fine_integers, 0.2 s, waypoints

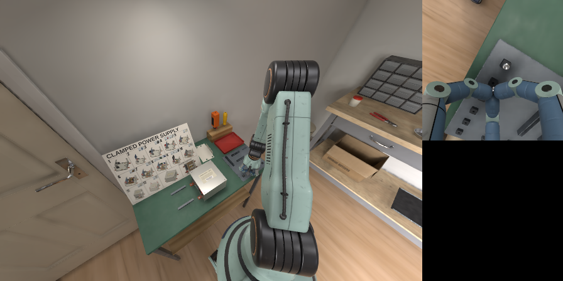R 270 -267 29, -1 0 -100, 100 0 -1, 3, tips 0 -9 132, 9 5 132, -8 4 132. Base. Camera 34 165 769, 56 -39 -73, -57 -82 0
27022,-26734,2872,-22166,-22172,73,345,0,-930,13168,934,508,13173,-812,440,13164,0,0,0

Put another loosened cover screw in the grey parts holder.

26857,-26622,2272,-22169,-22181,82,0,0,-441,12874,37,16,12381,-167,128,12677,11,-8,0
